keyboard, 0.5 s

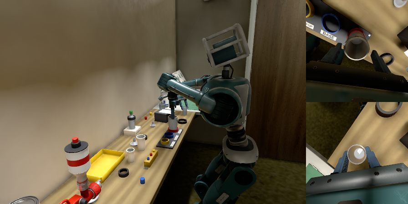R 262 538 1644, 23 87 -44, -90 1 -45, 43. L 119 475 1292, 0 100 1, 6 -1 100, 79. Base. Camera 606, -1 28 96, 100 5 0

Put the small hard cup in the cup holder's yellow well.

R> r20 s1 e1 x3 L> r5
